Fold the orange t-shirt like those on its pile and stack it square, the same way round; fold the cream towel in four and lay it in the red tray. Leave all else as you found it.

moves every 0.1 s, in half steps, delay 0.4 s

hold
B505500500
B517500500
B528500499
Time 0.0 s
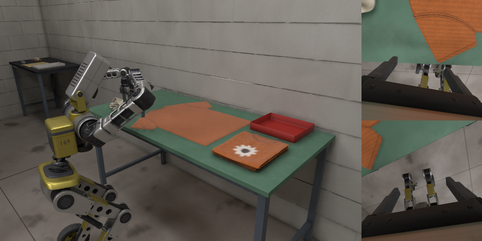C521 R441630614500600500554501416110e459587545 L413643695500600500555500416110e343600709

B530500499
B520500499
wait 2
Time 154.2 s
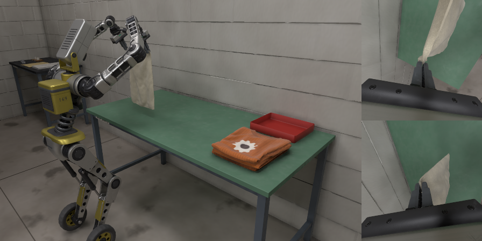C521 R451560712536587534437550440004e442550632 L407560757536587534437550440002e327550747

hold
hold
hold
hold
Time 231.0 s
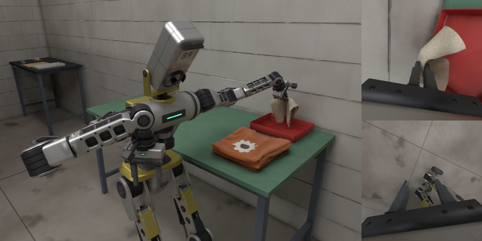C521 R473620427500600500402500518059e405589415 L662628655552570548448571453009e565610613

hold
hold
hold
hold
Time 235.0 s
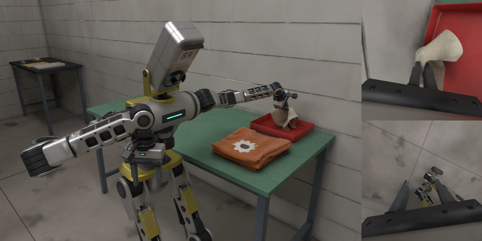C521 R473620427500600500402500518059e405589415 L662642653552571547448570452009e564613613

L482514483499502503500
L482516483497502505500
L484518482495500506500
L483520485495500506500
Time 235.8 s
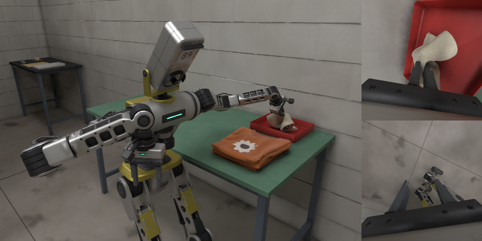C521 R473620427500600500402500518059e405589415 L654649645548575545445566449009e556618616

L488526487494500508500e499512496
L489526487492500509500
L490528488492500507500
L489526493494500506500
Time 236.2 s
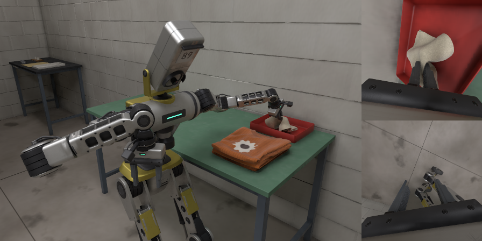C521 R473620427500600500402500518059e405589415 L651654642546579541442562447009e554619616

L492518496495500506500
hold
hold
hold
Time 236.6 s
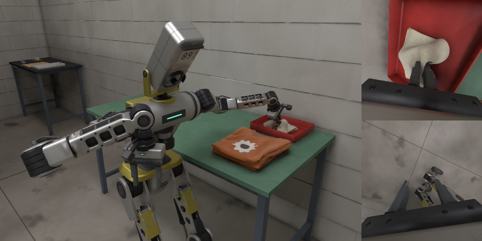C521 R473620427500600500402500518059e405589415 L648659640541583538439556444009e554621616

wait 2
L496510495497500503500
L493522492495500506500
L494530494494500506500
L494530495494500506500
L497528497494500506500
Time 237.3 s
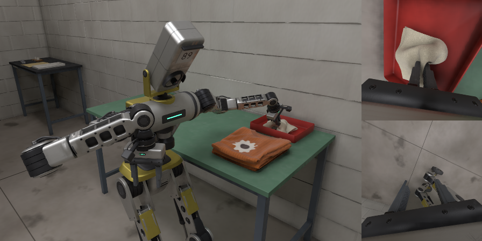C521 R473620427500600500402500518059e405589415 L648661639540584537438554443009e554622615

L499526498494500506500
L500518500
hold
hold
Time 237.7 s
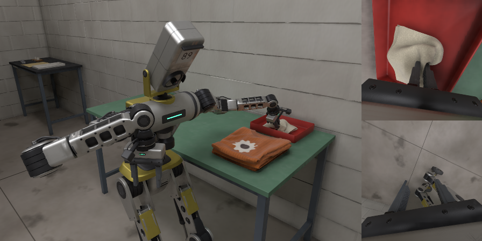C521 R473620427500600500402500518059e405589415 L646666638537586534436550442009e554622615

hold
L497504499495500506510
L495502497492500509512
L497500497492500509500
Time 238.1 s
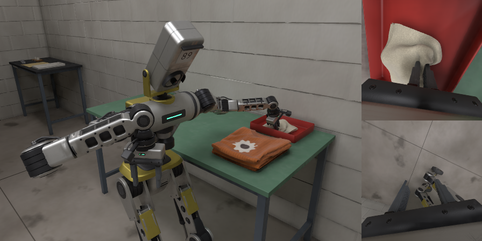C521 R473620427500600500402500518059e405589415 L646669638536588532436548440009e555622614

L496498495492500509510
L494496495492500509500
L497496497492500509511
L497496497492500509500
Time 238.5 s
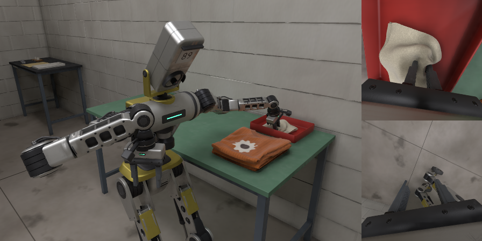C521 R473620427500600500402500518059e405589415 L646669638532590529434544439021e556622614

L496496495494500508500
hold
L497500499498500501500
L498500501
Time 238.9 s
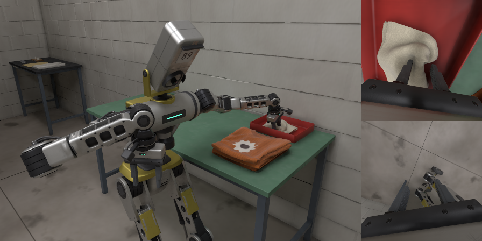C521 R473620427500600500402500518059e405589415 L645669637527593524431536437042e559620614

hold
hold
hold
L500476500e502498499
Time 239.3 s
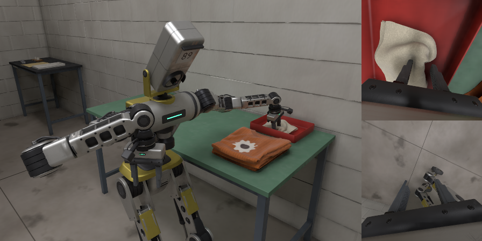C521 R473620427500600500402500518059e405589415 L644668636524595522431533436042e560619613

L497450499500500500503e503494501
L496438493
L495440491501500502505
L494442489
L495444485500500500505
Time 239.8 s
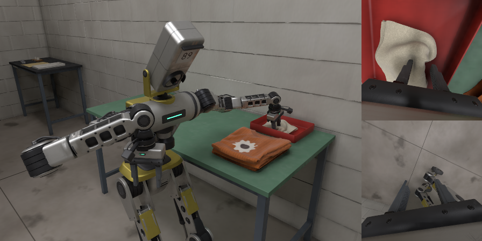C521 R473620427500600500402500518059e405589415 L644666636524594522431533436042e560619613

L495444478
L494444475500500500505
L493446471
L493450471e508494498
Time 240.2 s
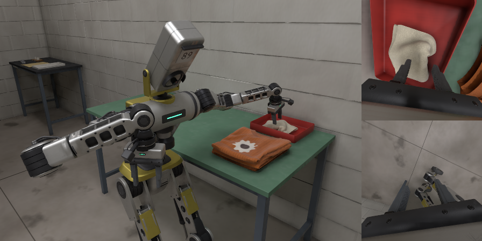C521 R473620427500600500402500518059e405589415 L643653635524595522430532436050e560616615

L496468480e507500496
hold
L500500500
hold
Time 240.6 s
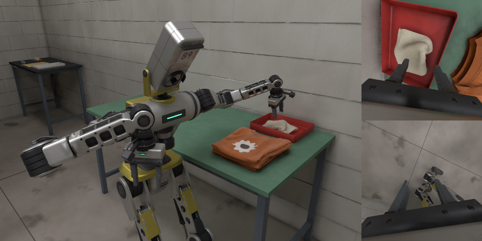C521 R473620427500600500402500518059e405589415 L642641629524595522430533436060e561613615

L500504500500502500485
L506522498501508504500
L512544498502514506485
L516552497502516508500
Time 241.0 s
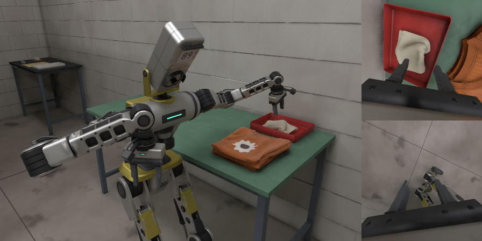C521 R473620427500600500402500518059e405589415 L641637627524595522430533436060e562613615

L514554498501516508485
L513552500500518506500
L511554503500518506485
L509552503502516506500e508508493
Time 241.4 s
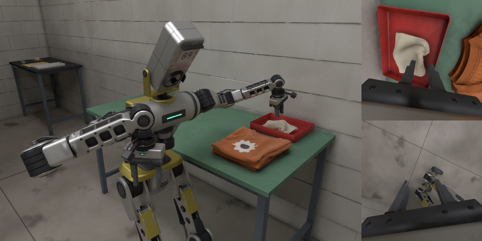C521 R473620427500600500402500518059e405589415 L643643626523595521425531441030e562613615

L509552503501512504500
L509552503501512504500
L509550503501512504500
L507540502
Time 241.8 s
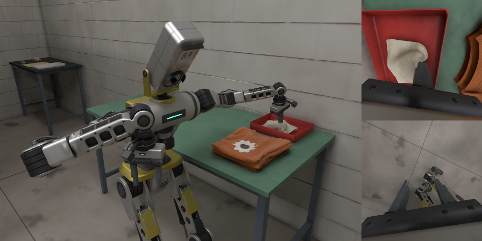C521 R473620427500600500402500518059e405589415 L646655627520596519417527452000e563613614

L503530501
L500520500
L500516500
L500514500
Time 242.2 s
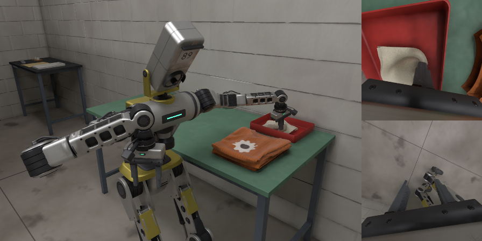C521 R473620427500600500402500518059e405589415 L648666627519597518412525459000e565614612

L500510500
hold
hold
L500502500
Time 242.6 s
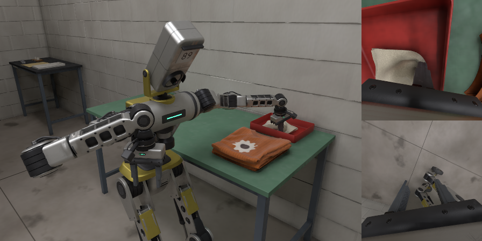C521 R473620427500600500402500518059e405589415 L648670627519597518412525459000e566615612

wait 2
L505500496497494499500
L510500491497486497500
L511500488497482497500
L511502488497484497500
L513500488497484497500
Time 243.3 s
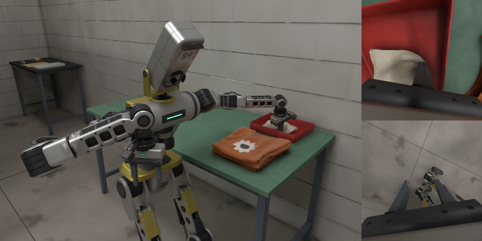C521 R473620427500600500402500518059e405589415 L648671627519596518412525459000e566615611

L513500488497482497500e513504489
L513500488495482497500
L513502489495484497500
L513500489497484497500
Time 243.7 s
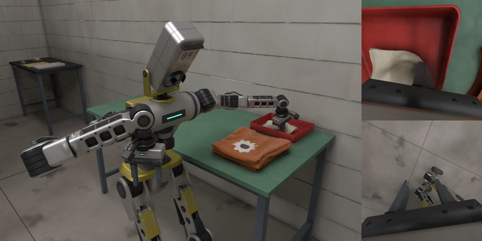C521 R473620427500600500402500518059e405589415 L650671625519597518418526449000e568615610

L515500487497484497500
L515500489497484497500
L515500489497484497500
L516500491497482497500
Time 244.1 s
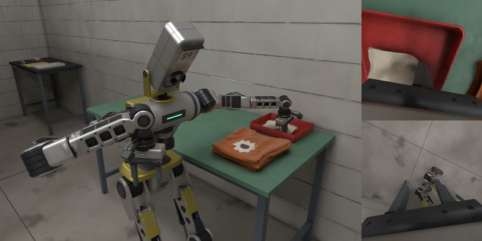C521 R473620427500600500402500518059e405589415 L653671623519597518426525438000e571615608

L518500490497482497500
L518500490497484497500
L516500491497486497500
L511500494497490499500
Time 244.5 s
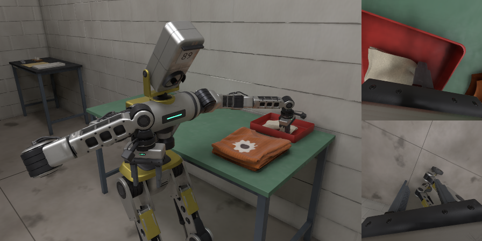C521 R473620427500600500402500518059e405589415 L656671620519597518434526429000e574613606

hold
hold
hold
L501468502501498497510
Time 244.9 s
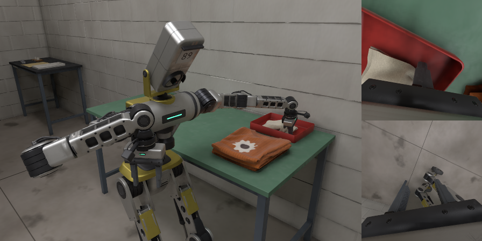C521 R473620427500600500402500518059e405589415 L660671618519597518444525421000e578611603

L504438505503496495517
L504434505502490493500
L506448506501486491506
L507458508501478489500
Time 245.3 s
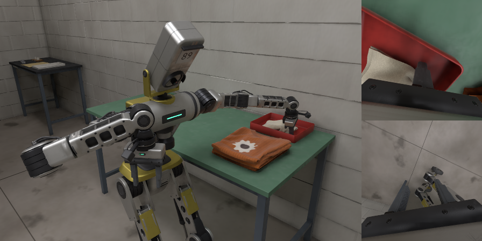C521 R473620427500600500402500518059e405589415 L660671618518597518446525420000e579610602

L506464511498472486505
L506468511497470484500e499510503
L506470513498470486506
L506472513498470486500
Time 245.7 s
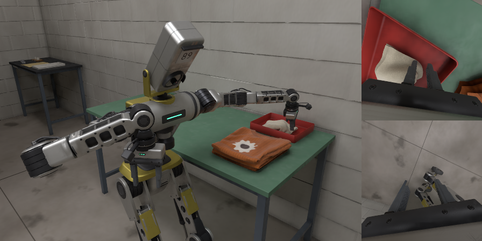C521 R473620427500600500402500518059e405589415 L661659619522595520453529417023e577608604

L505474515498470486505
L506480519496470487500
L506484519496470487506
L507488521497468484500
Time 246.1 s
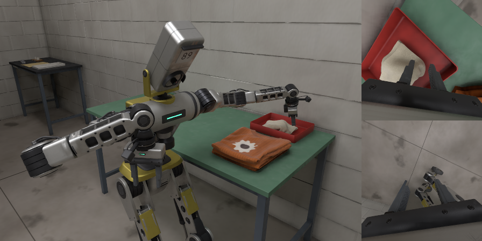C521 R473620427500600500402500518059e405589415 L662652621527593524475531408034e576610605

L505492522498472486500
L502496514499482492500
hold
hold
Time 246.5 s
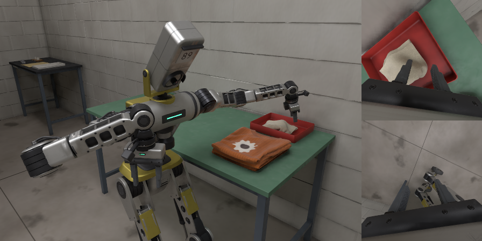C521 R473620427500600500402500518059e405589415 L664647625531591528499529404045e576609605

hold
L501502497
R502500499 L503502495 B500500502
R504500501 L504500492500502500500 B500500505
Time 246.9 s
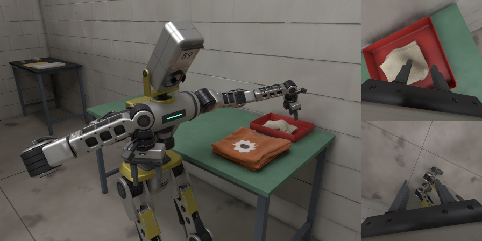C521 R473620427500600500402500518059e405589415 L664646628533589531515528405045e575610605

R506500500500498500500 L506500492 B500500508
R508500499 L508500487500502500500 B500500510
R508500499500498500500 L510498480500504500500 B500500512
R506500500500498500500 L513498475 B500500515
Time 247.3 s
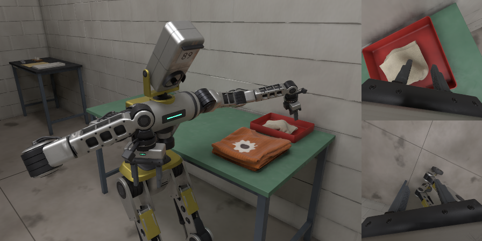C521 R473620427500600500402500517059e406589415 L664646628533589532515528405045e576609605

R506500500500498500500 L516500470499504498500 B500500517
R507500502500498500500 L520502464500506500500 B500500518
R506500500500498500500 L525500459500508500500 B500500519
R504500501500498500500 L525498454498508501500 B500500521
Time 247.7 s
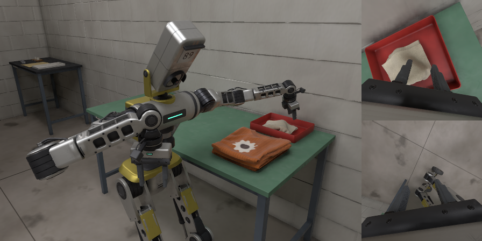C521 R478620427500600500401500513059e411589412 L663646631532589532516528405045e574608608

R504500501 L527500452498508501500 B500500522
R504500501500498500500 L528500449500508500500 B500500522
L529498447500508500500 B500500522
L531498444500508500500 B500500522
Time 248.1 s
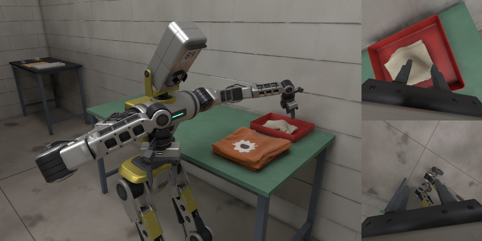C521 R485620428500600500400500506059e418588408 L662646633532589532517528406045e572605611

L532500444500508500500 B500500521
L532502444500508500500 B500500521
R498500501 L531500446498508501500 B500500520
L530500449497508499500 B500500518
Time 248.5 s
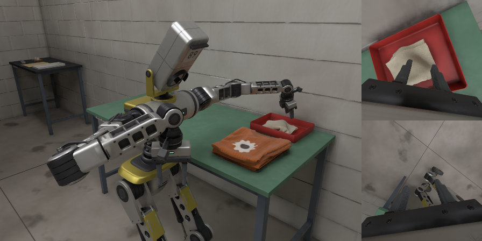C521 R492620429500600500400500498059e427588405 L661646634532589533518528406045e571599615

R496500499500502500500 L528498449499508498500 B500500516
R495500497 L527500452500508500500 B500500515
R495500497 L524500457500508500500 B500500513
R496500499500502500500 L521500462500506500500 B500500511
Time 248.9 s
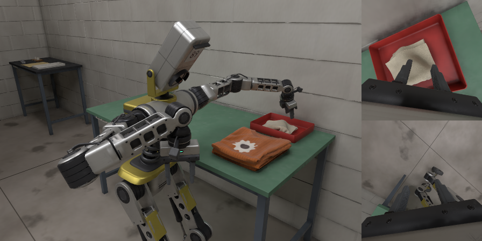C521 R498620430500600500400500492059e435588402 L661646634531589533518528406045e572591615

R494500500 L517498467500506500500 B500500508
R493500498500502500500 L516498472e517490480 B500500506
R491500497500502500500 L512500477500504500500e514488483
R491500497500502500500 L508500485
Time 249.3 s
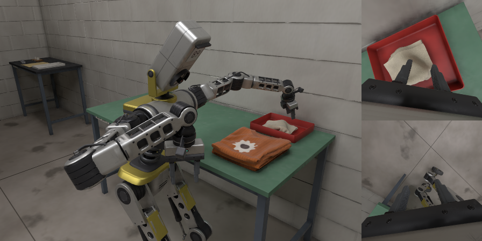C521 R501620431500600500401500489059e439589400 L662646632532589532517528406045e573587614

R493500498500502500500 L503500491500502500500 B501500500
R496500499500502500500 L499500496 B503500500
L494502500 B505500500
L489500506 B507500500
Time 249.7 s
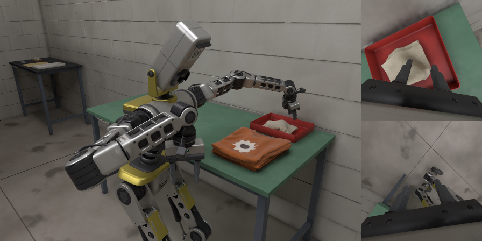C521 R501620431500600500401500489059e440589400 L664646629533589532515528405045e574585611

L487500511 B508500500
L483500512 B509500500
L481500512 B511500500
L480500515 B512500500
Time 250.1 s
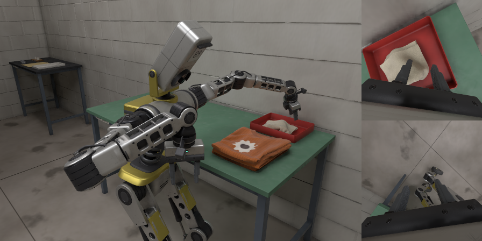C521 R501620430500600500400500490059e440589400 L664646628533589532515528405045e575585611

L480502515 B513500500
L478500515 B514500500
L474500517 B515500500
L474500517 B516500499
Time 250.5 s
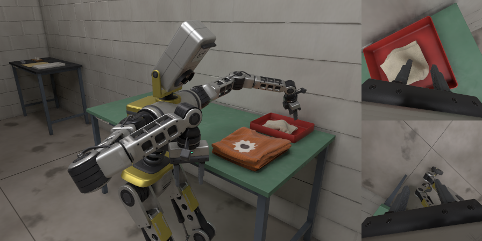C521 R504620427500600500400500490059e443589398 L664646628533589532515528405045e574586613

L474500519 B517500499
L473502519 B517500500
L473502519 B516500500
L473500519 B516500500
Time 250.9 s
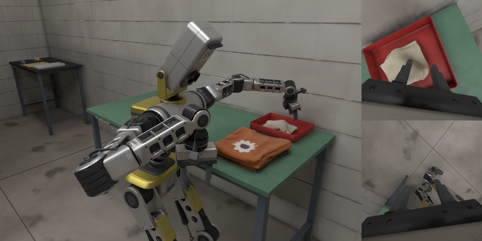C521 R510620424500600500400500490059e448589394 L664646628533589532515528405045e574591616

L472500517 B516500500
L474502517 B516500500
L474500519 B516500500
L476500518e478530505 B515500500
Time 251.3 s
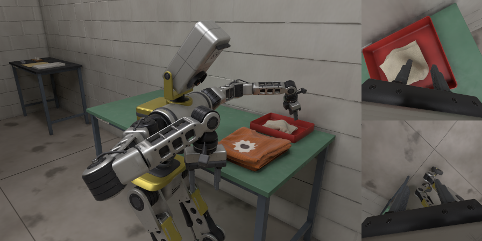C521 R515620420500600500400500490059e454589390 L664646628533589531515528405045e574600616

L478500515 B514500500
L479500513 B512500500
L479502513 B511500500
L483500512 B510500500
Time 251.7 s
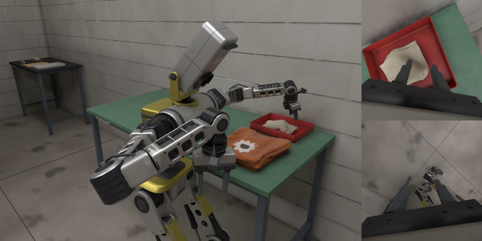C521 R521620416500600500400500490059e459589386 L664646628533589532515528405045e575606614

L487500511 B509500499
L488500508 B508500499
L490500507 B506500500
L493500504 B504500501
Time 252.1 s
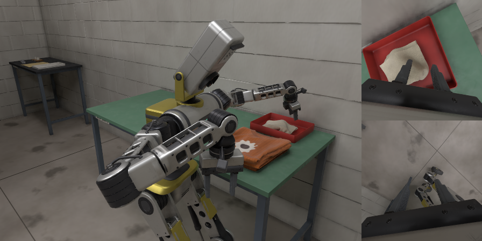C521 R525620413500600500400500490059e464589383 L664646628533589532515528405045e575611612

hold
L498500501
hold
hold
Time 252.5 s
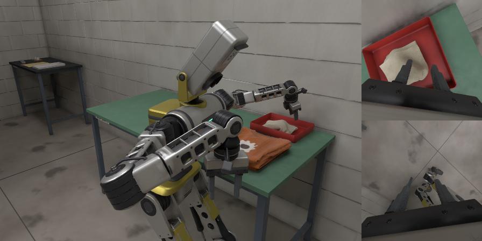C521 R528620411500600500400500490059e466589381 L664646628533589532515528405045e576613611

L504504507498486501500
L510510512494474502500
L512516513492470502500
L512520513492468501500e525464494
L510524512492468501500e525458494
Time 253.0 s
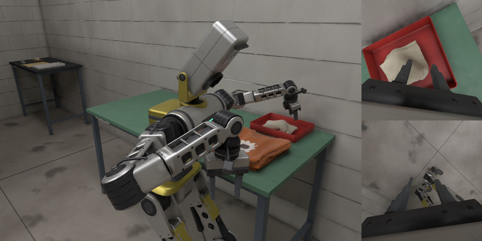C521 R528620411500600500400500490059e467589381 L664646628532589532516528405045e576613611

L508530512492468502500e531452490
L508534512494468502500e533454485
L507534510494470502497e538456480
L507536508492470501500
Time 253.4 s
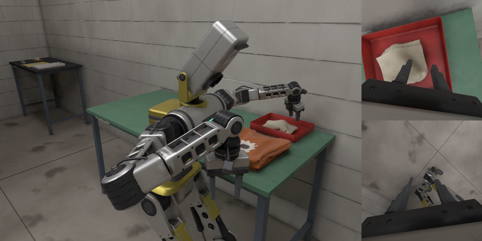C521 R528620411500600500400500490059e467589381 L667650631524591533537523410045e581607609

L507540510492472501500
L509546510494474500500e551482456
Re501506497 L508550506496478501500e550504453
L505536503496486501500e535510466
